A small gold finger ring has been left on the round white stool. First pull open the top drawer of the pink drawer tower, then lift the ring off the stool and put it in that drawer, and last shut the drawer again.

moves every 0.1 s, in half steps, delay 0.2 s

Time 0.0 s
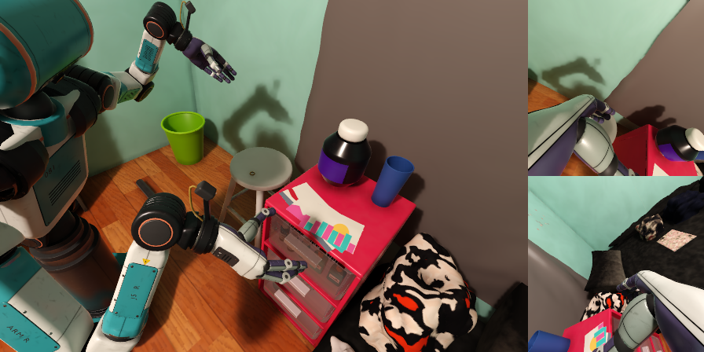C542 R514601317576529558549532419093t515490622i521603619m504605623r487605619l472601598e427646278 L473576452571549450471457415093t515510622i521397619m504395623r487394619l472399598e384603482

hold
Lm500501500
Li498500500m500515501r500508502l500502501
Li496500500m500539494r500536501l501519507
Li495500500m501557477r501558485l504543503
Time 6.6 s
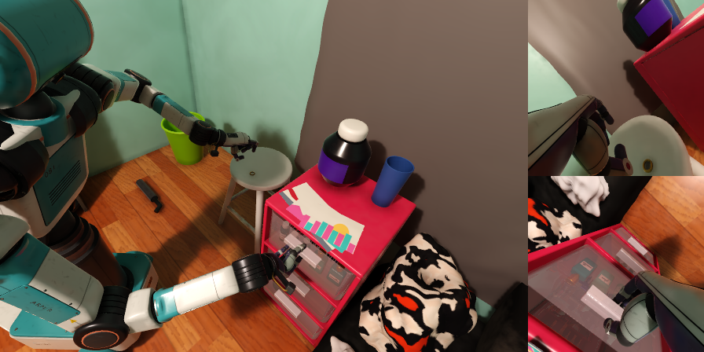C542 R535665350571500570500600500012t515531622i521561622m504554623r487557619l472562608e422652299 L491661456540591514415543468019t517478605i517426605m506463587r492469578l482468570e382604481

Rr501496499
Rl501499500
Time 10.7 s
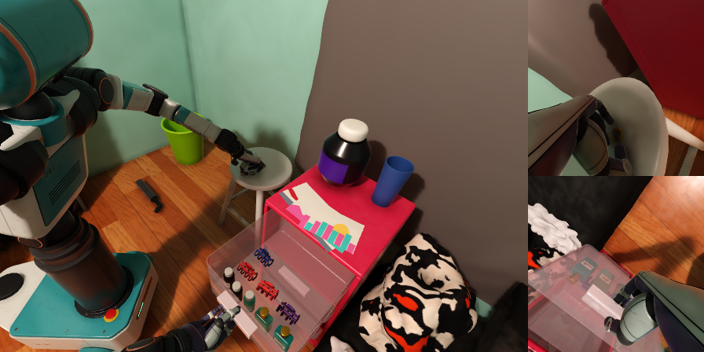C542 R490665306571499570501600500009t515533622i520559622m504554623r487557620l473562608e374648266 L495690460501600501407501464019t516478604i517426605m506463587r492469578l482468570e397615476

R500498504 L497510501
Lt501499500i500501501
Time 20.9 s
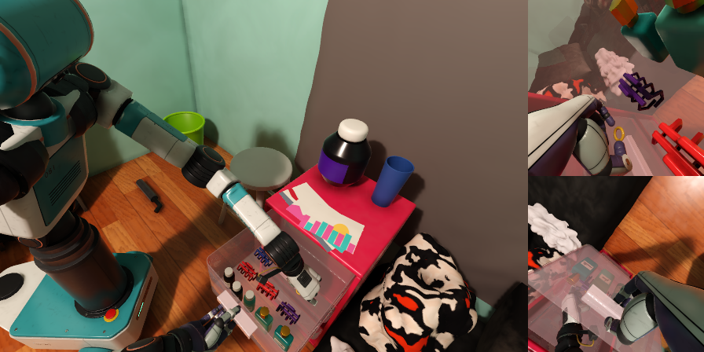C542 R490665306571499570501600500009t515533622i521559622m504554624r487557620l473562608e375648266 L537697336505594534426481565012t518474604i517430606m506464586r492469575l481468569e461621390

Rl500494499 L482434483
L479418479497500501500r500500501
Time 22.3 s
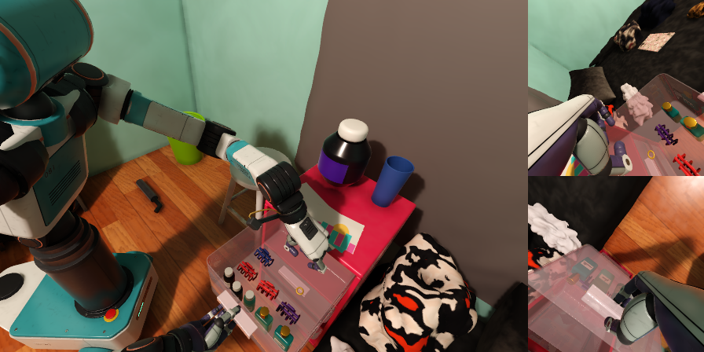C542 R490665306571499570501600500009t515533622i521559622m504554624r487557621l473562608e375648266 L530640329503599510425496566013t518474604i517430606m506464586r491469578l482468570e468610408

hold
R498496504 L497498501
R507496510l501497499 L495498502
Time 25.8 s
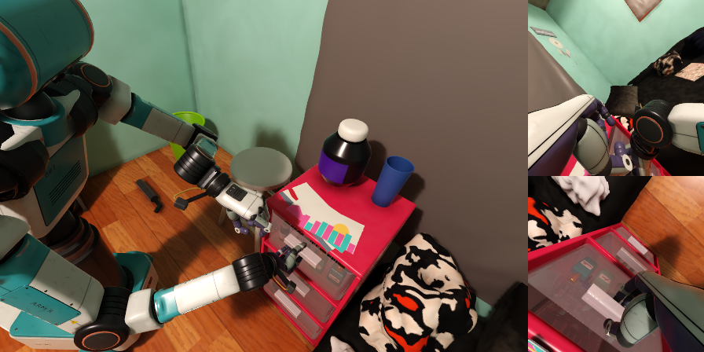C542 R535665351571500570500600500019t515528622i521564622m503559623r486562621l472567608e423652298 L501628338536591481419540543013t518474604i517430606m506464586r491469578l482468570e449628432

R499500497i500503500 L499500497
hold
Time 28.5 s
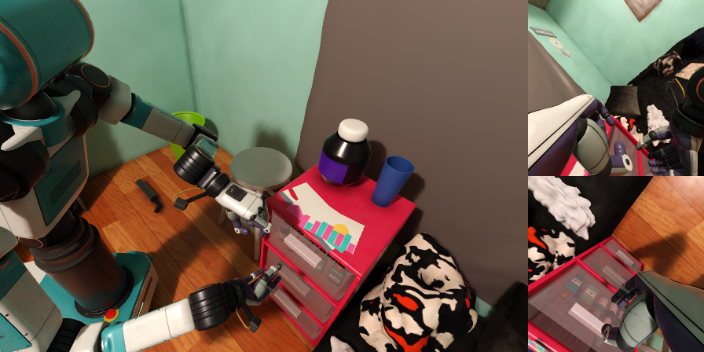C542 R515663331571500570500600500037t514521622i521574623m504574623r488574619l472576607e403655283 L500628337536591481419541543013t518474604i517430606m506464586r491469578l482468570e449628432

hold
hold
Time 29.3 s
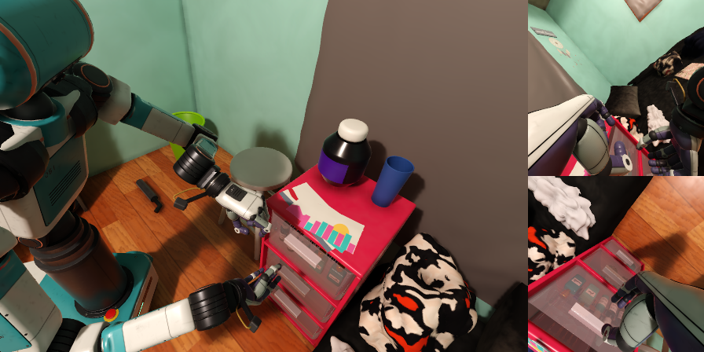C542 R515663331571500570500600500037t514521622i521574623m504574623r488574619l472576607e403655283 L501628337536591481419541543013t518474604i517430606m506464586r491469578l482468570e450628432

hold
hold
hold
hold
hold
hold
hold
hold
hold
hold
hold
hold
hold
hold
hold
hold
hold
R500500500 L500500500
hold
hold
R499498497 L499498497
hold
hold
R499500502 L499500502
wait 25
R499498502 L499498502
hold
L499500502
R500498500
L500498500
L500498500
hold
hold
hold
hold
hold
hold
hold
hold
hold
hold
hold
hold
hold
hold
hold
hold
hold
hold
hold
hold
hold
L498498499
R500500500
R500500500
R500498500
hold
hold
L500500500
hold
hold
hold
hold
R500500500
hold
hold
hold
hold
hold
hold
hold
hold
hold
hold
hold
hold
hold
hold
hold
hold
hold
L499498502
hold
hold
hold
R496498498
hold
hold
hold
R500500500
hold
hold
R500498500
hold
hold
hold
hold
hold
hold
hold
hold
hold
hold
hold
hold
hold
L500498500
R500500500
hold
R500498500
hold
hold
R498500499
done
